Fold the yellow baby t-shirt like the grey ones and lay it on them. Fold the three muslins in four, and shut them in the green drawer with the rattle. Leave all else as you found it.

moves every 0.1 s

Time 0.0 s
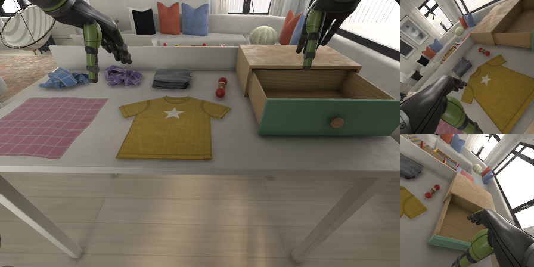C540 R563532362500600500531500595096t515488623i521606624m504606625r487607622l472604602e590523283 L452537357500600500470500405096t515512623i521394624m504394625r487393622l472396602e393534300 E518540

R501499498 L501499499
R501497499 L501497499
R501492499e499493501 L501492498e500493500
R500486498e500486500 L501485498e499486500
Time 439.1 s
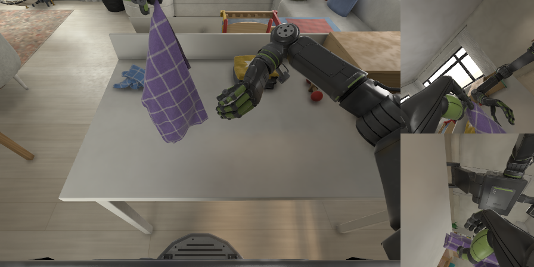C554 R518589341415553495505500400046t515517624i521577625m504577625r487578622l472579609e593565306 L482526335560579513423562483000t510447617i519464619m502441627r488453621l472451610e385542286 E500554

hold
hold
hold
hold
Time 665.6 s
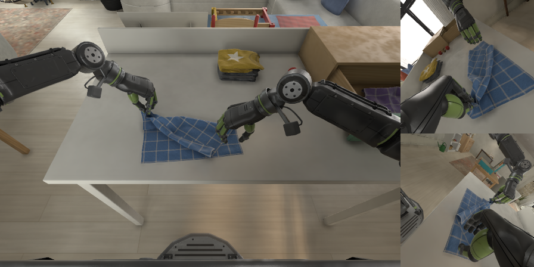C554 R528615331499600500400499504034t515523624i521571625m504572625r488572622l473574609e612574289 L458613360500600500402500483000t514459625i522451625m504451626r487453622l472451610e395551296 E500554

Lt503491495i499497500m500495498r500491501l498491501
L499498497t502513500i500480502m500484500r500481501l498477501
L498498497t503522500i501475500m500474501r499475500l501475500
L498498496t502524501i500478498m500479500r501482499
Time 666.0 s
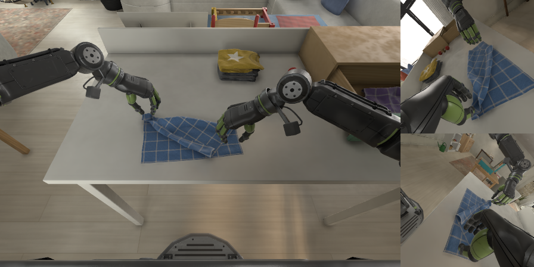C554 R528615331499600500400499504034t515523624i521571625m504572625r487572622l473574609e612574289 L458613360500600500402500483019t515469624i521436627m504435626r487435622l470430611e394551296 E500554

L499498496t500513500i500489498m500489499r501490499
L499497497t500504500m500498499l501497499
L498497497
L498497497
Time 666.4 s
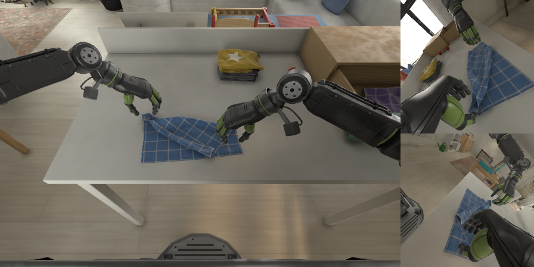C554 R528615331499600500400499504034t515523624i521571625m504572625r487572622l473574609e612574289 L457612359500600500402500483043t515482624i521425625m504424625r488425621l473422609e393551295 E500554

L499498497
L499498497
L499498497
L499498497
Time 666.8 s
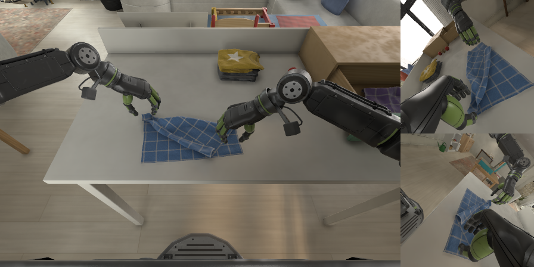C554 R528615331499600500400499504034t515523624i521571625m504572625r488572622l473574609e612574289 L456612358500600500402500483043t515482624i521425625m504424625r488425621l473422609e392551294 E500554

L499498497
hold
hold
hold
L502498492t500496500m500501500r500503500l500504500
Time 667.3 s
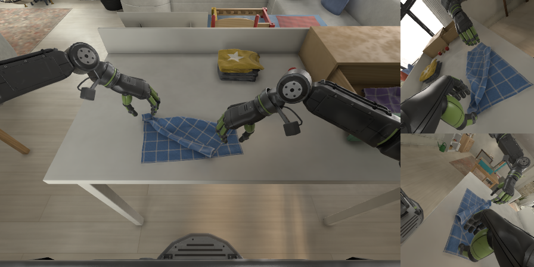C554 R528615331499600500400499504034t515523624i521571625m504572625r488572622l473574609e612574289 L456612357500600500402500483043t515482624i521425625m504424625r488425621l473422609e392551294 E500554

R501500498 L504498483t501487498i500505500m500503499
R501500497 L505497474t500495499i500501500m500501499
R502501496 L507497468t501487497i500507499m500504499e488494487
R502501496 L508498466t499500500i500501500m500500501e489492488
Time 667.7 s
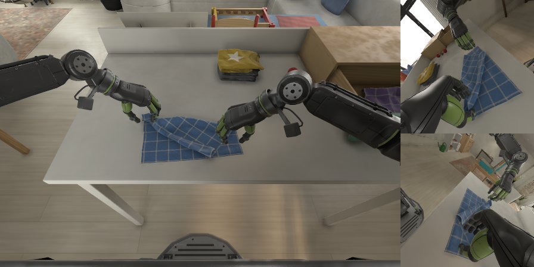C554 R529615331499600500400499504034t515523624i521571625m504572625r488572622l473574609e612574288 L458611347500600501402500482030t516472623i521428625m504427624r488428621l473426609e387549289 E500554

R502502497 L508499467500501500500t500493499i500505499m500502500e491495488
R502504497500499500500 L508501468499502500500t499509502i500498501m500500501
R501504497500497500500 L508504468499503500500
R501505497500496499500 L507511469499504500500
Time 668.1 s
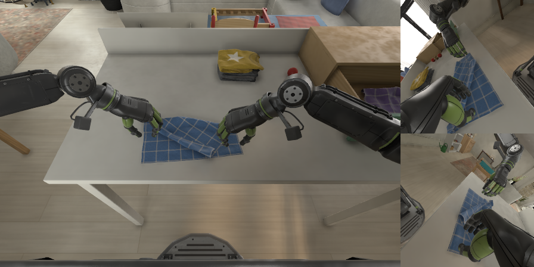C554 R529617330499600500400499502034t515523624i521571625m504572625r488572622l473574609e613575287 L461612334500600500401500485032t515475624i521429625m504428625r488428621l473426609e383548284 E500554

R501505497500496499500 L507514471500504500500
R501505497500497500500 L506513476500503500500
R501504497500498500500 L505510483500502500500
L503506490
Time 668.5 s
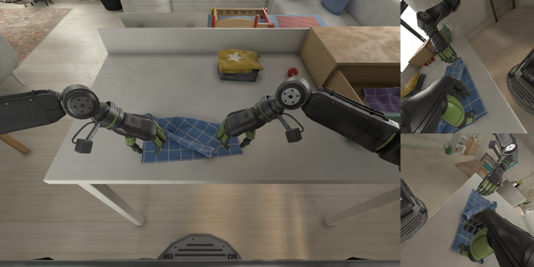C554 R529620329500600500400500497034t515523624i521571625m504572625r488572622l473574609e612575287 L464618324499600500401500490035t515478624i521428626m504428626r488428621l473426609e381550281 E500554

hold
hold
hold
L500499500500501500500
R500501499 L500501500
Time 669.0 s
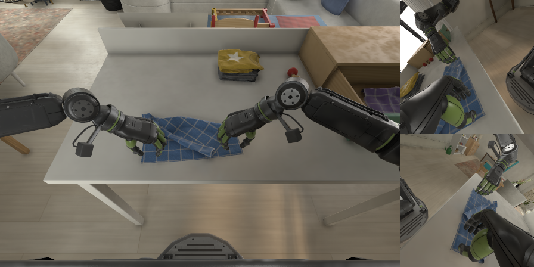C554 R530620329500600500400500497034t515523624i521571625m504572625r488572622l473574609e612575287 L464619323500600500401500490035t515478624i521428626m504428626r488428621l473426609e381551281 E500554

R500510499 L500510499
R500519499 L500518499
R500516499 L500515499
R500507499 L500507499
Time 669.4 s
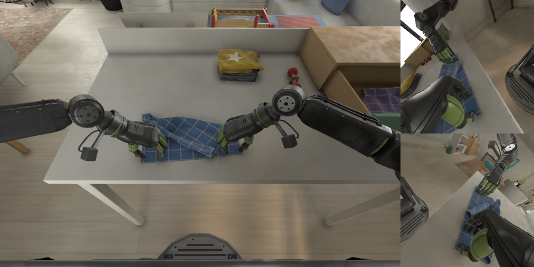C554 R529625329500600500400500497034t515523624i521571625m504572625r488572622l473574609e612578287 L464625323500600500400500491035t515478624i521428626m504428626r488428621l473426609e382553282 E500554

R500504499 L500502499
L499502499
R501503499
hold
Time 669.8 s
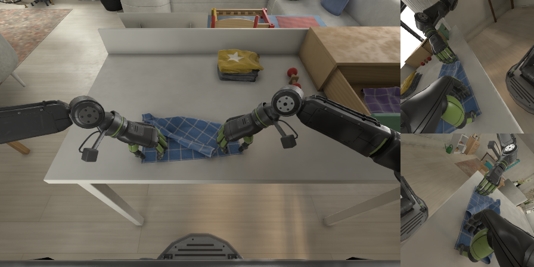C554 R529626330500600500400500497034t515523624i521571625m504572625r487572622l473574609e612578287 L464625324500600500400500491035t515478624i521429625m504428625r488428621l473426609e382554282 E500554

R501502499 L500503499i500499500
hold
Rt500499501
Rm500499500
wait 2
Li500498501m500499500
R500503499500500500500m500501500 L499502499
R500503499500500499500t499498500 L499502499500500500500
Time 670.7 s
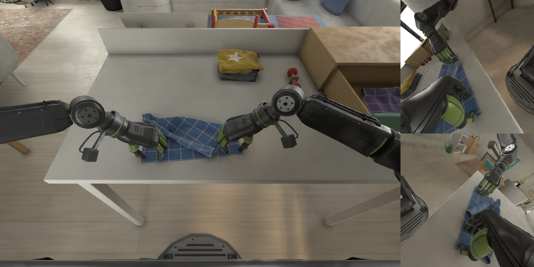C554 R529625330500600500400500497033t515523625i521571625m504571625r487572622l473574609e612578287 L464625324500600500400500491035t515478624i521429625m504428625r488428621l473426609e382554282 E500554

R500502499
hold
R501502499 Li499498500m500501500
Li499497500
hold
Ri500501501
hold
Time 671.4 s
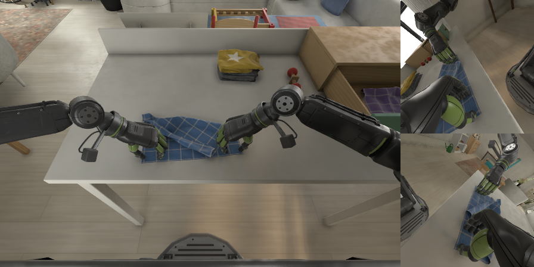C554 R529626330501600500400501497034t515522625i521571625m504571625r488572622l473574609e611578288 L464625324501600500400501491035t515478624i520428625m504428625r488428621l473426609e382554282 E500554

hold
Li501498500
Rt500505500i500495500m500495500r500495500l500495500 Lt500496500i501503500m500505500r500505500l500505500
R500503499i500494500 L501502499i501504500
R499503499t500506500i500494500m500495500r500495500l500495500 L502502499t500495500m500505500r500505500l500505500
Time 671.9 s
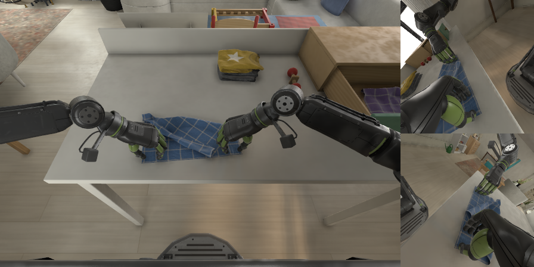C554 R529625330500600500400501497028t515525625i521568626m504568625r487568622l473570609e611578287 L464625324500600500400500490031t515477624i521430625m504432625r488431621l473430609e382554282 E500554

R498503499t500506500i500493500m500495500r500495500l500495500 L503502499t500495500i500504500m500505500r500505500l500505500
R498503499i500493500m500495500r500495500l500495500 L504502499t500495500i500504500m500505500l500505500
R498503499t500505500i500493500m500495500r500495500l500495500 L504502499t500494500i500504500m500505500r500505500l500505500
R499503499t500506499i500493499m500495500r500495500l500495500 L504502499t500494500i500504500m500505500r500505500l500505500
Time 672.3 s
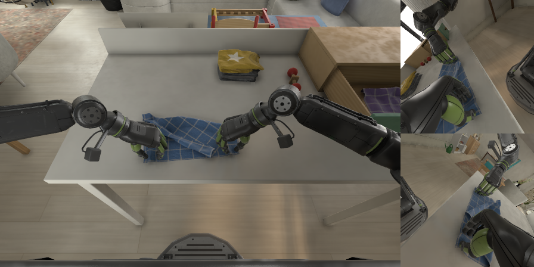C554 R528625330500600500400500497018t515529625i521561626m504562625r488562622l473564609e611578288 L465625324500600500400500490024t515475625i521434625m504437626r488437621l472436609e383554283 E500554

R499503499t500507499i500492499m500495500r500495500l500495500 L504502499t500493500i500504501m500505500r500505500l500505500
R499503499t501506500i500493500m500495500r500495500l500495500 L504502499t500492499i500504500m500505500r500505500l500505500
R499502498i500495500m500495500r500495500l500495500 L504502499t501490499i500506500m500506500r500505500l500505500
R499503498t500504500i500494499m500495500r500495500l500495500 L504502499t501492499i500506500m500506500r500505500l500505500
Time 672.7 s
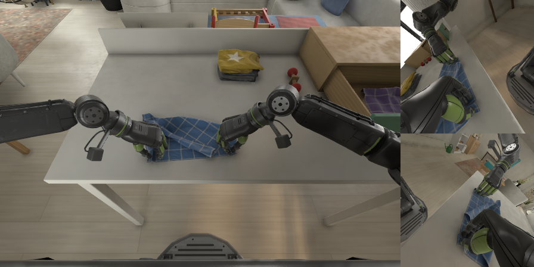C554 R526625329501600500400501497003t515536625i521553626m504555625r487555622l473557609e610579289 L467625324500600500400500491010t515468625i521441626m504445626r488444622l472443609e383554284 E500554

R498503498t500506500i500493499m500495500r500495500l500495500 L504502499t501493500i500505500m500506500r500505500l500506500
R498503498t500507500m500495500r500494500l500495500 L503501499t500495500i500505500m500506500r500505500l500506500
Rt500507500m500494500r500494500l500495500 Lt500495500i500505500m500505500r500505500l501506500
R499502499t501508498i499497499m500498499l500496500 L500502499t500493499i500506499r500505500
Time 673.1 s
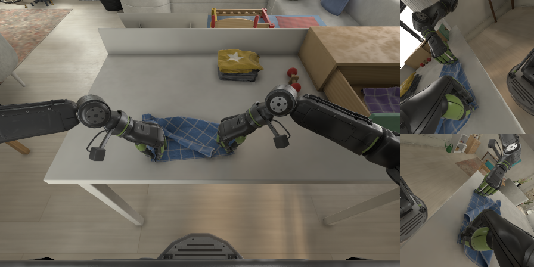C554 R526625329501600500400501497000t514539626i521548625m504549626r487548622l472551609e609579289 L468625324500600500400500491000t515464625i521447626m504451626r488450622l472450610e384554285 E500554

Rt502520492i499491496m500496497l500497500 Lt500491499i500506499m500503499
Rt504529487i498486493m501493496 Lt500492499i500503499m500502499
Rt505530485i498484492m501492496 Lt501484494i499507497m501505497
R501502499t505528486 Lt502473489i498514494m501508496
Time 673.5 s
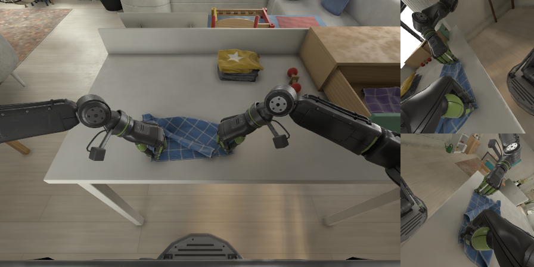C554 R525626329501600500400501497000t513545624i522547625m504549625r487547622l472549609e609579289 L468625324500600500400500491000t515463626i522449626m504451626r488453622l473451609e384554285 E500554

Lt504465484i498517493m501510495
hold
R501502499t506526488 L500502499
hold
hold
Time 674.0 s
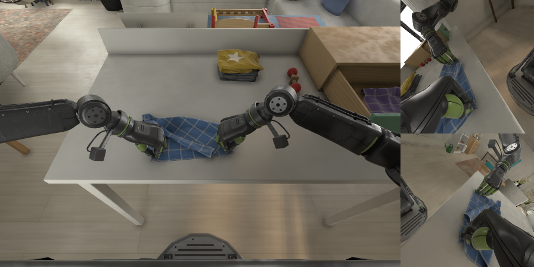C554 R525626329501600500400501497000t512547624i521547625m504550625r487547622l472549609e609579289 L468625324500600500400500490000t513463626i518449625m504452626r488453622l473451609e384554285 E500554

hold
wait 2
R501499499 L500499499
R501495499 L500495499
R501489499t506525487 L500489499
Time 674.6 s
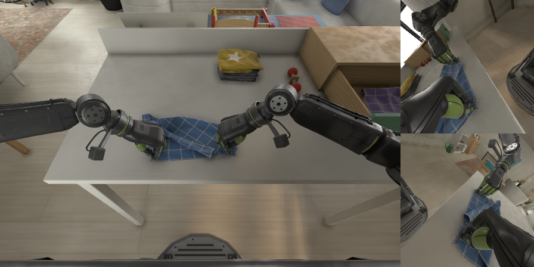C554 R525624329501600500400501497000t512547623i521548625m504551626r487547622l472549609e609579289 L468624324500600500400500491000t513463625i518449625m504452626r488453622l473451609e384554284 E500554

R501484498 L500484498
R501482498 L500483498
R500483499 L500484499
R500486499 L501487500
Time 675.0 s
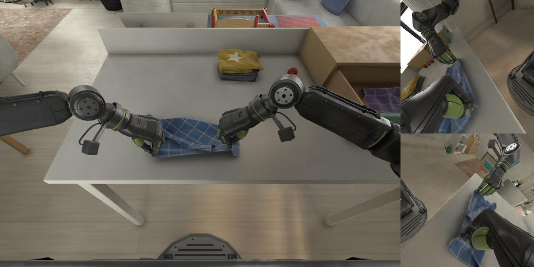C554 R526618329501600500400501497000t512547623i521548625m504551626r487547622l472549609e610576290 L468617324500600500400500491000t513463625i518449625m504452626r488453622l473451609e383551283 E500554

R500490499 L500491499
L500495499
hold
R500499499
Rt503501500i500500499m500498499r500504500l500503500
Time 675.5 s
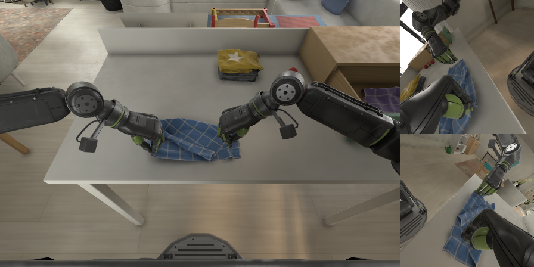C554 R526616329501600500400501497000t512547623i521548625m504551626r487547622l472549609e610575290 L468615324500600500400500491000t513463625i518449625m504452626r488453622l473451609e383551283 E500554

Rt503499499i501502500m500499499l500504500
Rt502499499i501501500m500500499
hold
Rl500501500
